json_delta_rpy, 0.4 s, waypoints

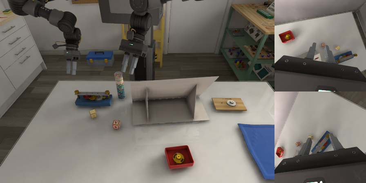R 448 -256 221, 54 1 -84, -43 -86 -29, 60. L 540 124 344, 56 -16 -81, -28 -96 0, 29. Base. Camera 1126 356 758, -72 -24 -65, -27 96 -5

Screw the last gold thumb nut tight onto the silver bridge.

{"done": true}
